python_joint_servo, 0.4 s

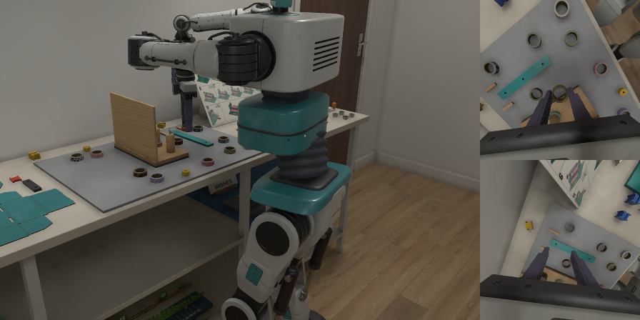R joints 102 29 -109 60 -71 82 113, 596 -232 974, -1 6 -100, -100 -10 0, 56. L joints 88 -3 -97 72 90 -83 126, 454 -79 902, 0 -1 -100, -78 63 -1, 41. Torso joints 386. Base. Camera -455 1039 1359, 49 -79 -38, -85 -53 2
right.servo_j([1.774, 0.504, -1.907, 1.049, -1.238, 1.435, 1.966])
right.gripper.move(0.056)
left.servo_j([1.537, -0.052, -1.693, 1.258, 1.573, -1.440, 2.207])
left.gripper.move(0.041)
torso.move(0.386)
base.move(0.000, 0.000, 0.000)

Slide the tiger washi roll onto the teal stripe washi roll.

right.servo_j([1.670, 0.526, -1.874, 1.208, -1.200, 1.278, 1.952])
left.servo_j([1.615, 0.094, -1.661, 1.393, 1.629, -1.488, 2.443])
left.gripper.move(0.036)
torso.move(0.387)
